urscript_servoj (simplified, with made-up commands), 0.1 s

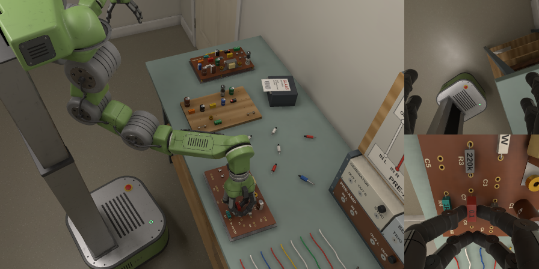R joints 52 -19 71 49 24 -112 -1, 311 -579 63, -8 -25 -97, 96 -27 -1, 6, tips 19 -11 146, 18 12 146, -18 7 146, -18 -4 146. L joints 35 -12 94 27 125 142 -126, 441 447 191, 0 0 -100, 80 -60 0, 126, tips 18 74 147, 18 -74 147, -18 -74 147, -18 74 147. Torso joints 796. Base. Camera -102 -962 1124, 36 52 -77, 82 -58 -1
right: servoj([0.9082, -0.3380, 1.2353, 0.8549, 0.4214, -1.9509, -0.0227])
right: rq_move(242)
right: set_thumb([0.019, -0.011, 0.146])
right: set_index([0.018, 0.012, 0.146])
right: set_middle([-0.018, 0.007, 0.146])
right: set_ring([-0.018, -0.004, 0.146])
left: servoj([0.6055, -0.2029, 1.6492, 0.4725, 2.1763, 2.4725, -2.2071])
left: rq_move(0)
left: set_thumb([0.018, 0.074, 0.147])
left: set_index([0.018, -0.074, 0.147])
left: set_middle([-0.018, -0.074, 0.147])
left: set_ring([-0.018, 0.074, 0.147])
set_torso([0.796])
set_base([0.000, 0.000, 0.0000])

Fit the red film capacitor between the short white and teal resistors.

right: servoj([0.9082, -0.3355, 1.2254, 0.8496, 0.4192, -1.9414, -0.0255])
right: rq_move(255)
right: set_thumb([0.019, -0.003, 0.143])
right: set_index([0.018, -0.001, 0.141])
right: set_middle([-0.018, -0.005, 0.141])
right: set_ring([-0.018, 0.007, 0.140])
